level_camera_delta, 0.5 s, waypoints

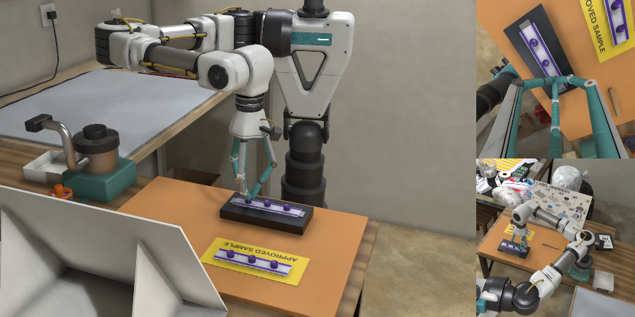R 24 566 1019, 0 100 -1, -99 0 -17, 0, tips 0 -5 199, 4 2 198, -5 3 198. Camera 628, 0 42 91, 100 0 0

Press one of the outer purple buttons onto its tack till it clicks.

R500496500501500500500t500507498i492494498m508496499
